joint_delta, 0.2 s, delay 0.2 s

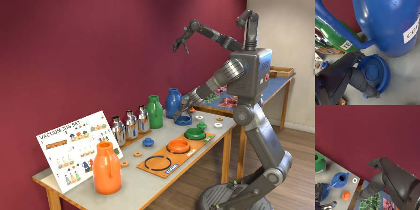R joints 103 35 -71 82 -110 91 -137, 575 -190 522, 0 0 -100, 100 0 0, 96, tips 15 -12 123, 21 106 124, 4 106 125, -13 107 122, -28 104 102. L joints 50 -12 -84 50 14 -86 108, 482 -79 29, 0 -1 -100, -80 -59 0, 96, tips 17 17 121, 21 -114 118, 3 -113 123, -13 -108 121, -28 -106 101. Torso joints 369. Base. Camera -487 1586 811, 56 -76 -33, -81 -58 -2

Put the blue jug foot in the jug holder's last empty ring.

R500499500500500500500500 L534550481604543443514500t493467504i499520506m501522503r501508502l500500500
